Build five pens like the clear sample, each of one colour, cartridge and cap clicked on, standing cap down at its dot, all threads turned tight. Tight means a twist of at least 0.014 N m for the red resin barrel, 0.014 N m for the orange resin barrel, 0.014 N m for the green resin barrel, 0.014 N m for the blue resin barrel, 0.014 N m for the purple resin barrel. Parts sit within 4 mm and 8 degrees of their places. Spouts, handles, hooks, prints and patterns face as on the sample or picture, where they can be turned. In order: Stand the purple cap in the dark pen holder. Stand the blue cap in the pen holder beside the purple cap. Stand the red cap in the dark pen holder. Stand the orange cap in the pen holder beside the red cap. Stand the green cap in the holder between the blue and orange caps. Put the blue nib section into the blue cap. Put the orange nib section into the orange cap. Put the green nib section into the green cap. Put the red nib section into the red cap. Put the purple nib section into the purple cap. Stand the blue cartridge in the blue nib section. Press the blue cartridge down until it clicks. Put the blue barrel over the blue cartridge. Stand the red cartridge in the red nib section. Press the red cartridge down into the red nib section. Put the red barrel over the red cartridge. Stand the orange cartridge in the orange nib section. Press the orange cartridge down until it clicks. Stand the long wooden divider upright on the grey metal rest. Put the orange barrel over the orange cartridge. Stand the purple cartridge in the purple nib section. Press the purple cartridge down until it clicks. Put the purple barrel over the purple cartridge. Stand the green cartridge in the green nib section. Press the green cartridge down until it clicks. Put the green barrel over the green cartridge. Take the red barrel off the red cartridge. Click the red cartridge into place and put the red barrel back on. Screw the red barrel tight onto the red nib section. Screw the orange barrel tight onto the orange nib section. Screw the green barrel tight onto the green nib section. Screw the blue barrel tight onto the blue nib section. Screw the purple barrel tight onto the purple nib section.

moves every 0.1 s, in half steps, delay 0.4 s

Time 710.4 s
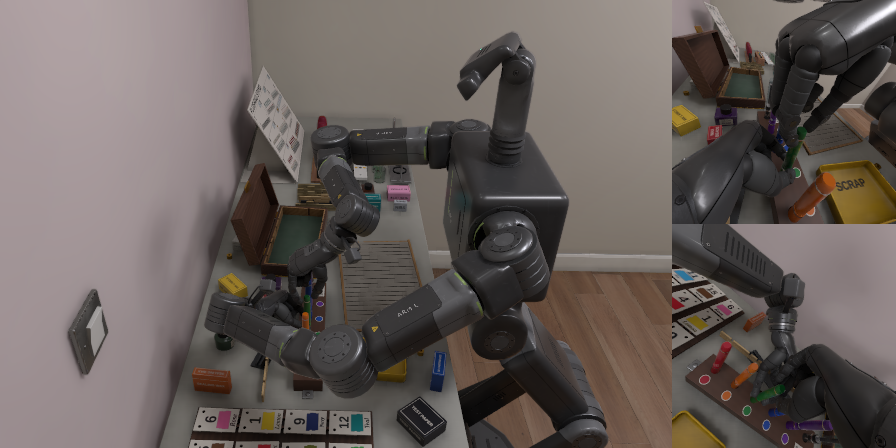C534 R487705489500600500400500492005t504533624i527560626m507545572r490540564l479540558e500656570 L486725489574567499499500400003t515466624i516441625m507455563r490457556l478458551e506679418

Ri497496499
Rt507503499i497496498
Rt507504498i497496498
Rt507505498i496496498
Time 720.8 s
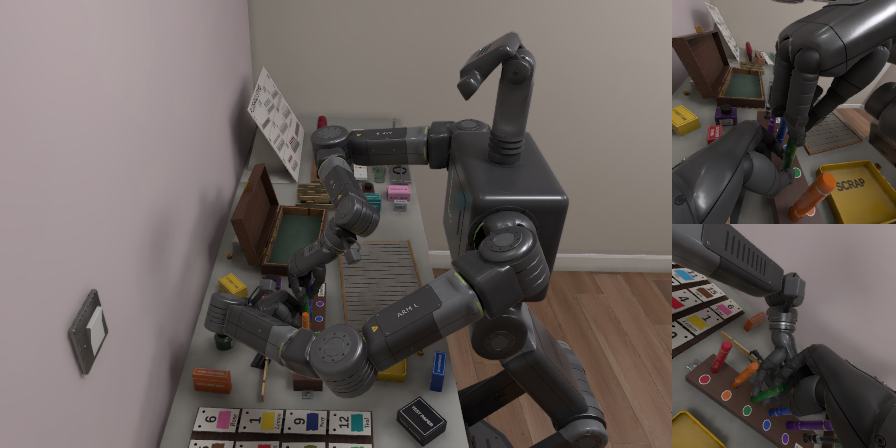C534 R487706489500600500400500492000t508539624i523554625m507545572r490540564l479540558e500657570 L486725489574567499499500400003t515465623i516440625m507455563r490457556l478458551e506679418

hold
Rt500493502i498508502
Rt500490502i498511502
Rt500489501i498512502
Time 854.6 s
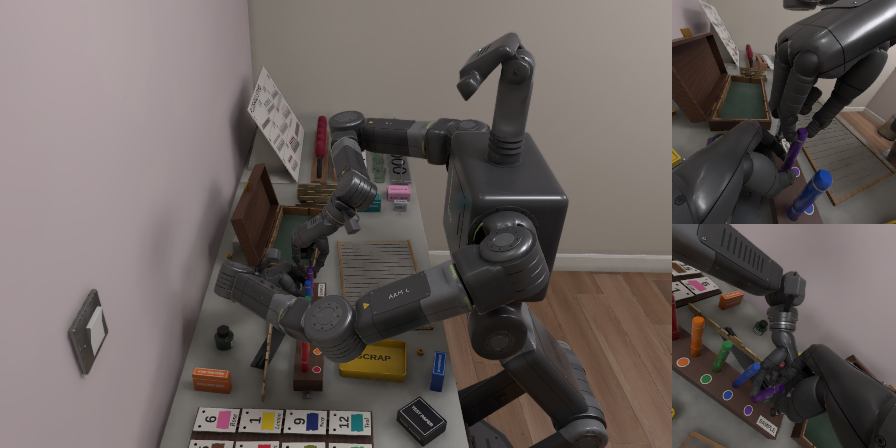C534 R488706515500600500400500492003t515534624i516559625m507544572r490540564l479539558e511658596 L487725515574567499499500400003t515467624i516441625m506457572r490460564l479461558e503681438

Rm500500497r500500497l500500498
Rt501507498i501493498m500500501r500500501l500500501 Lm500500497r500499497l500499498
Rt500499500i500501500m500500503r500500503l500500502
Rt499495500i500505500m500500505r500500504l501500503
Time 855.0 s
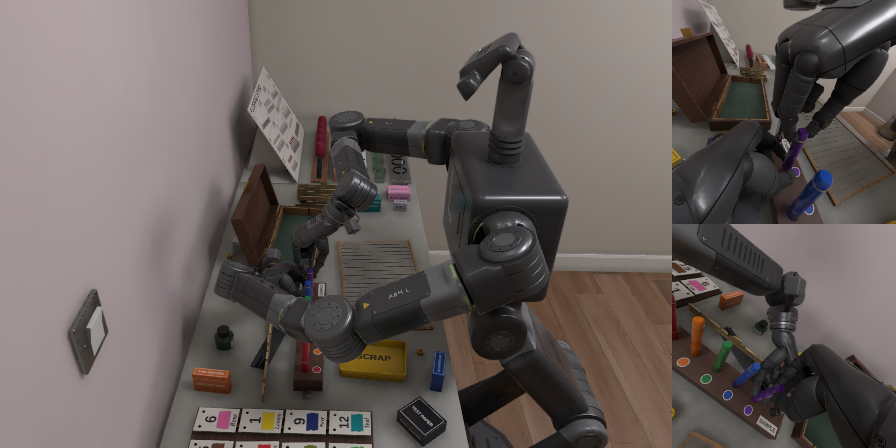C534 R488706515500600500400500492002t516534624i516559625m507544568r490540561l480539555e511658596 L487725515574567499499500400003t515467624i516442625m506456568r491460561l479460555e503681438

Rt497496500i503504500r500500503l501500503 Lm500499497r499499499l500499498
Rt492499500i507501500m500500503r500500503
Rt489504500i510497500m500500502l500500502
Rt490506500i510494500m500500502r500500502 Li502511497r500499499
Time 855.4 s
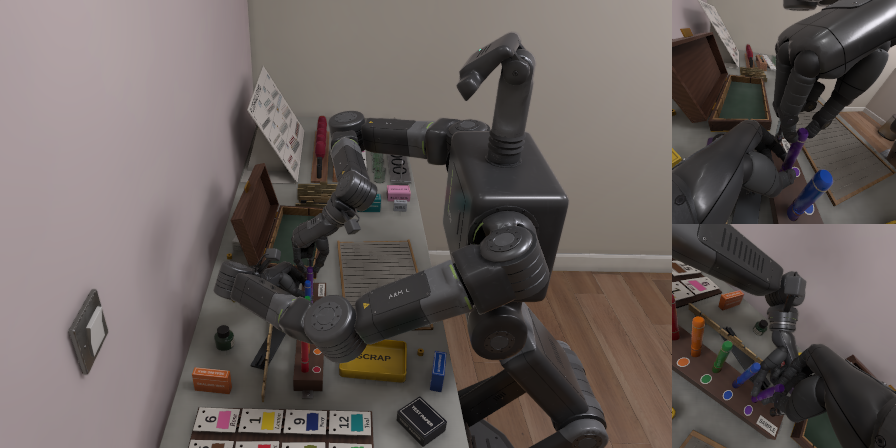C534 R488706515500600500400500492004t516533624i516560625m507544569r491540561l479539555e511658596 L487725515574567499499500400003t515467624i516442625m507456565r491459558l479460553e503681438

Rt496507500i505493500l500500501
Rt502508500i499492499m500501502r500500502l500500501
Rt507509499i495491498
Rt508506499i495493498
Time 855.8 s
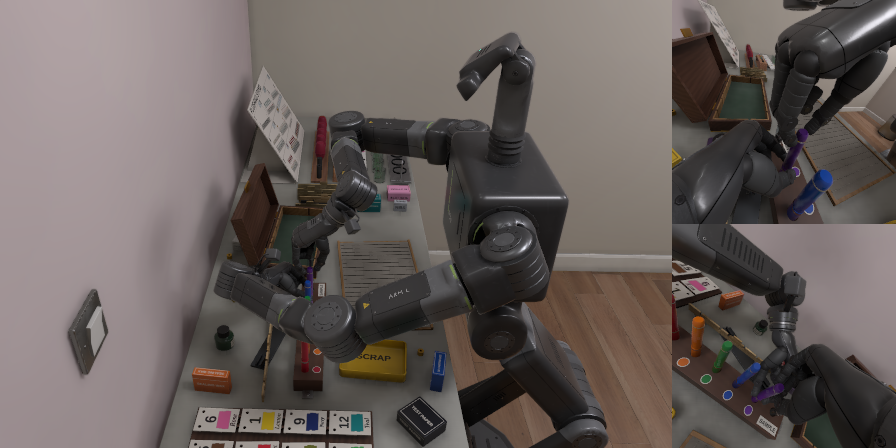C534 R488706515500600500400500492005t506532624i525561625m507544573r491540565l479539558e511658596 L487725515574567499499500400003t515467624i516442625m507455563r490458557l478459551e503681438

Rt507504499i496495498l501500501
hold
Rt507504499i496495498
Rt509505498i496495497
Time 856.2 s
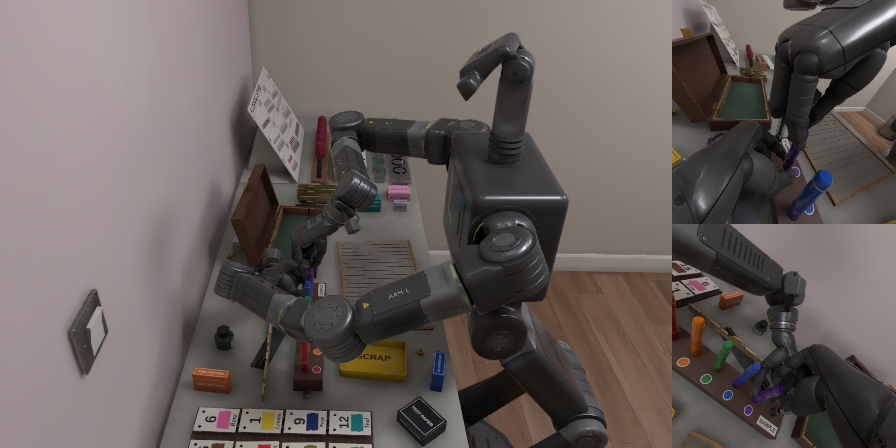C534 R488706515500600500400500492000t506539624i526554625m507544575r491540567l479539559e511658596 L487725515574567499499500400003t515467624i516442626m507455563r490458556l478459551e503681438

Rt509505498i495495497m500500501
Rt510505498r500500501
Rt509506498i496494498
Rt507506498
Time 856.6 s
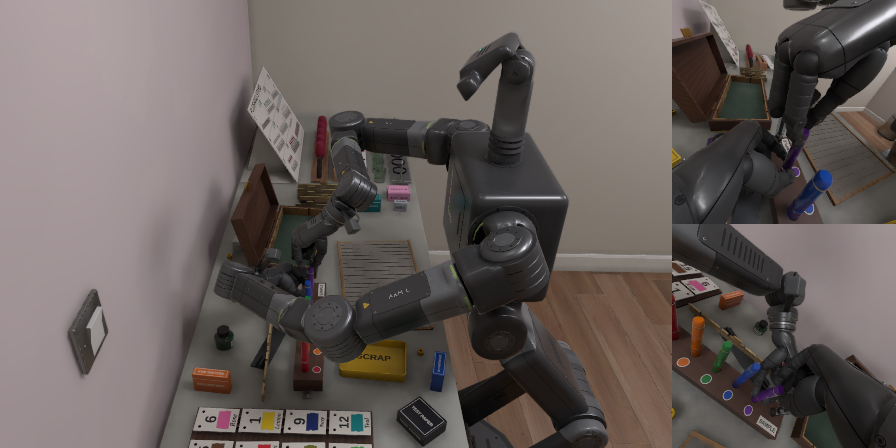C534 R488706515500600500400500492000t507537624i523555625m507545575r491540567l480539560e511658596 L487725515574567499499500400003t515467624i516442626m507455563r490458556l478459551e503681438

Rt503505498
Rt502500499i500500499
Rt501494500i499507500
Rt501491501i499510501
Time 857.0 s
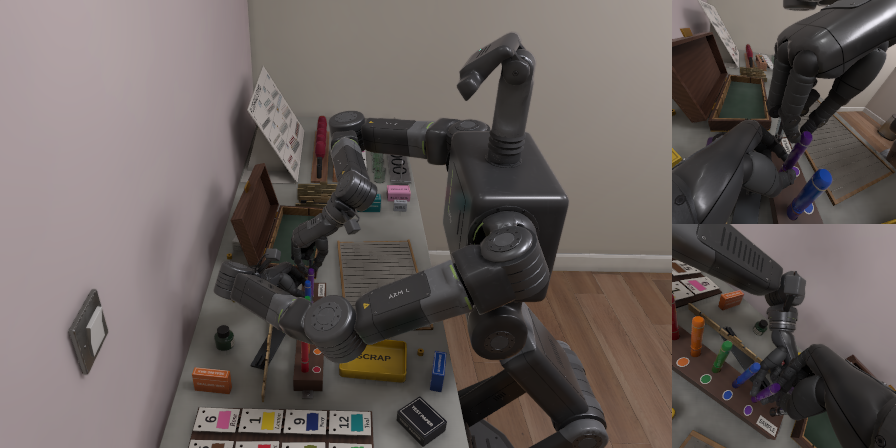C534 R488706515500600500400500492000t515538623i518555624m507545576r491540568l480539560e511658596 L487725514574567499499500400004t515468625i517443626m507455563r490458556l478459551e503681438

Ri499508501
Lt502487496i501509497r500499499
Rt499498500
Ri501500500l500500501
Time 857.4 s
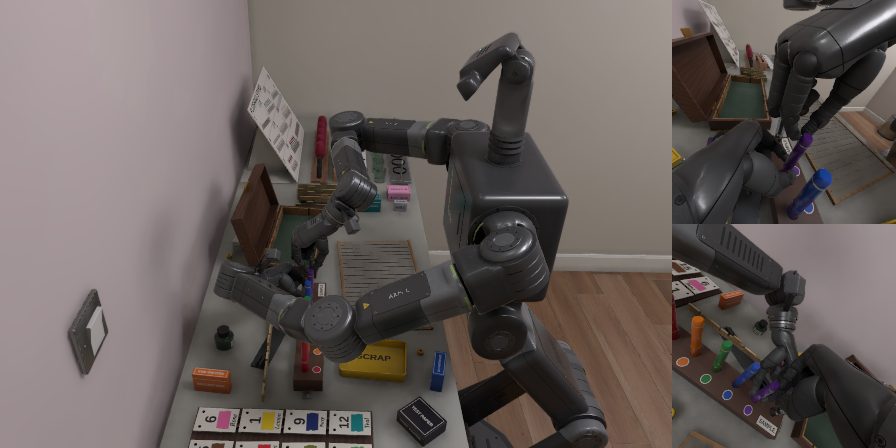C534 R488706515500600500400500492000t516535623i516557624m507545576r491540568l480539560e511658596 L487725514574567499499500400004t515468625i517443626m507455563r490458556l478459551e503680438

Rt500501500i500500501l499500500
Rt500500501m500499499r500500499
Rt499500501i499501501m499499498r499500499
Rt499498501i499502500r499501498l500500499 Lt502489496
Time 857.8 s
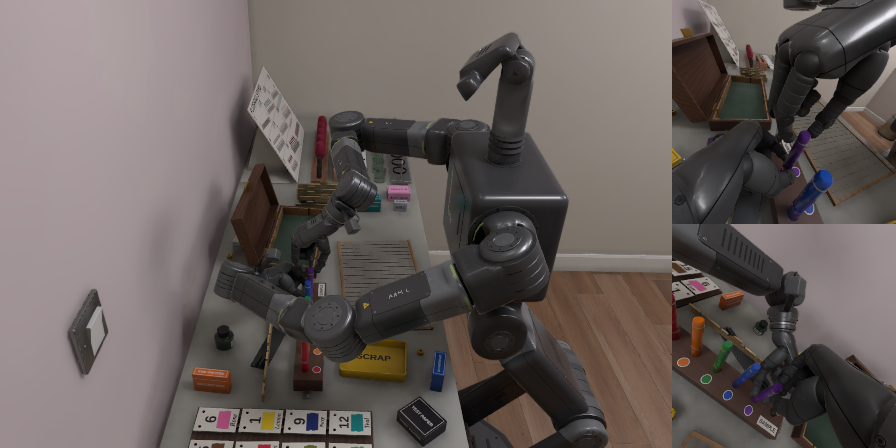C534 R488706515500600500400500492010t516530623i516563625m507545576r491540568l480539560e511658596 L487725515574567499499500400003t516467624i516442626m507455563r490457556l478459551e503681438

Lt501495499i501505499
Lt500501500i500500499
Li500499500
Lt500502500i500498500
Lt500502500i500498500
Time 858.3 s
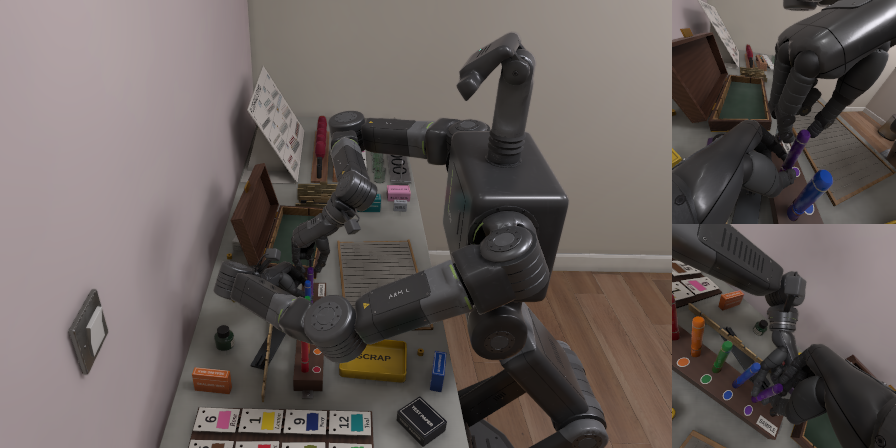C534 R488706515500600500400500492011t515529624i515564625m506544574r490540566l479539560e511658596 L487725515574567499499500400003t516467624i516441626m507455563r490457556l478459551e503681438

Lt500503500i499497500
Lt500504500i499495500m500500502r500501502l501502502
L501498499t500502500i499496500m500501507r500502506l500502505
Lm500501505r500502504
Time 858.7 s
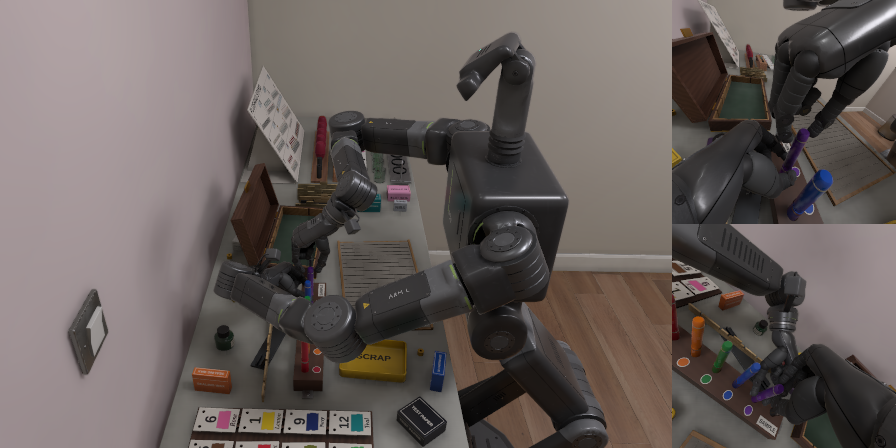C534 R488706515500600500400500492011t515528625i515565625m506544574r490540566l479539560e511658596 L487725515574567499499500400007t516469624i516439626m507455563r490457556l478459551e503681438

Lm500503505r500502507
R501492499 Lm500500505l500500502
R501486499 Lm500500505r500500504
R501472499e497480500 L500496500r500500502l501500502
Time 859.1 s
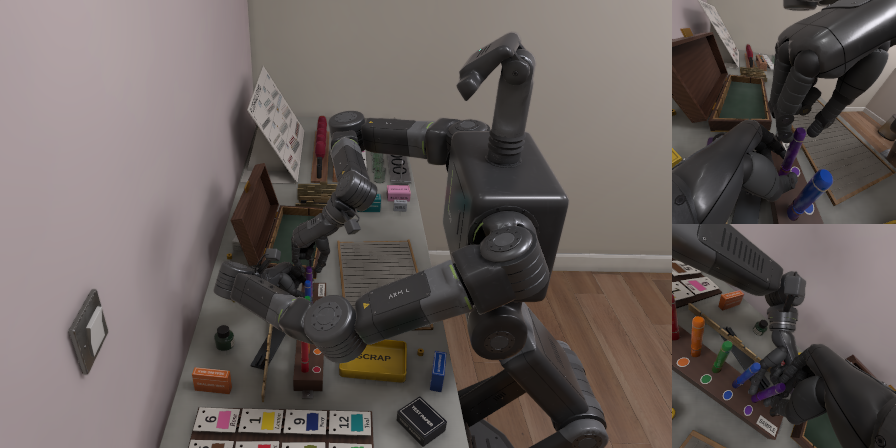C534 R488706515500600500400500492011t515528625i515565625m506544574r490540566l479539560e511658596 L487725514574567499499500400012t515472624i515435626m507456568r490459560l478461555e503681438

R503460497e494472497 L499494499r500500502
R503460497 L493488499m499500501l500500502
R503478497 L486482497l500500502
L479472499
